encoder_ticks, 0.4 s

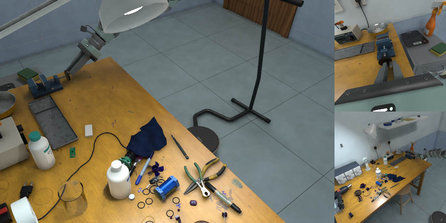R joints 31 -11 -16 26 31 -13 102, 507 21 38, 82 3 -57, 3 -100 -1, 19. Torso joints 415. Base. Camera 756 1117 749, -42 -61 -67, -83 56 1
2400,1921,1872,2349,2404,1898,3209,19,415,0,0,2048

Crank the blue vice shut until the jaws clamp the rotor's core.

2400,1921,1871,2349,2402,1898,3209,9,415,0,0,2048
